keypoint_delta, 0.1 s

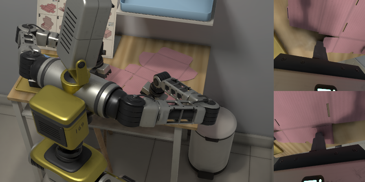R 33 1437 1340, -28 94 18, 79 33 -51, 0. L -174 1430 1469, 18 98 -11, 83 -21 -51, 0. Base. Camera 1457, -1 71 71, 100 1 0

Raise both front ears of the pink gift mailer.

R499507500497498501496499501 L496494502536482477531492481 B500500500
